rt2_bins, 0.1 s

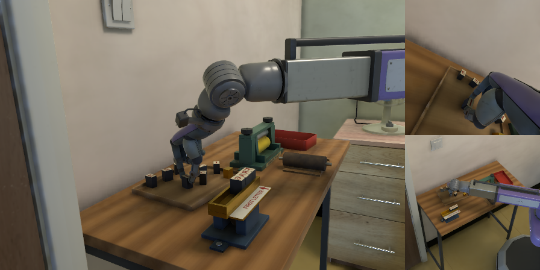R 732 -165 33, 0 0 -100, 32 -95 0, 3, tips 15 32 121, 16 64 122, 6 35 84, -8 31 76, -17 31 67. Base. Camera 915 475 285, -32 -92 -24, -94 34 -4

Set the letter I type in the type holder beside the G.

0 128 129 135 128 128 128 255 128 128 128 128 128 128 128 127 127 128 128 127 128 128 127 128 128 128
